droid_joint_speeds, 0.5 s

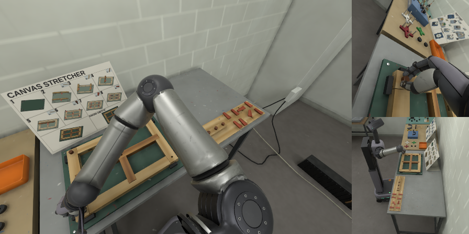R joints 111 13 57 119 -128 -38 80, 380 128 38, -2 1 -100, 65 76 -1, 9, tips 12 26 104, 20 47 105, 5 48 105, -8 36 48. Torso joints 774. Base. Head -43 48. Camera 108 -55 587, 49 -46 -74, -68 -73 0

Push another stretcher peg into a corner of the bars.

[0.00, 0.00, 0.00, 0.00, 0.00, 0.00, 0.00, 0.90, -0.001, -0.019, 0.004, 0.002, 0.008, 0.000, 0.000, 0.008, 0.002, 0.000, 0.000, 0.001, 0.000, 0.000, 0.000, 0.000, 0.00, 0.00]
